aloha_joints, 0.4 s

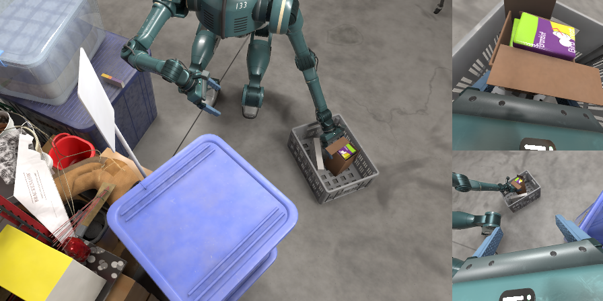R joints 72 18 -54 86 -81 84 -40, 468 49 686, -16 68 -72, 97 23 0, 110. L joints -12 23 21 39 -145 -6 4, 226 629 135, 49 56 -66, 75 -66 0, 98. Torso joints 8. Camera 1244 249 1703, -49 -10 -87, -22 97 1
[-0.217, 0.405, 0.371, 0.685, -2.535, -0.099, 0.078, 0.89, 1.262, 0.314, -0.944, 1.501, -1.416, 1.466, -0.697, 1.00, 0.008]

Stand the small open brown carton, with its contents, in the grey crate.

[-0.208, 0.412, 0.354, 0.659, -2.567, -0.119, 0.123, 0.85, 1.261, 0.315, -0.944, 1.502, -1.416, 1.465, -0.697, 1.00, 0.009]
